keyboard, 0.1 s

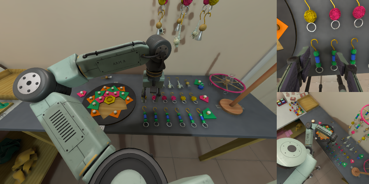R 62 356 314, 0 100 0, 99 0 -11, 51. Base. Head -13 45. Camera 463, 0 70 71, 100 0 0

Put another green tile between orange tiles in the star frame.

B -4 -15 0.0
